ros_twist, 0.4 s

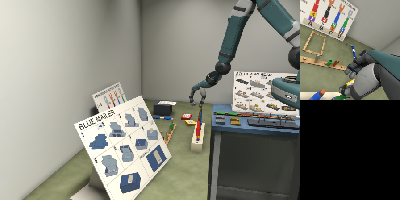R 445 -250 986, 8 5 -100, 74 -67 2, 28, tips 15 25 125, 24 68 125, 6 68 125. Base. Camera 656 1064 1339, 3 -97 -25, -100 -3 0

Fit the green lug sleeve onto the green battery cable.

twist: {linear: {x: 0.187, y: -0.034, z: -0.098}, angular: {x: 0.04, y: 0.01, z: 0.12}}
gripper: {position: 0.029}
thumb: {thumb_x: 0.000, thumb_y: 0.000, thumb_z: 0.000}
index: {index_x: 0.000, index_y: 0.000, index_z: 0.000}
middle: {middle_x: 0.000, middle_y: 0.000, middle_z: 0.000}
cmd_vel: {linear: {x: 0.000, y: 0.000}, angular: {z: 0.000}}
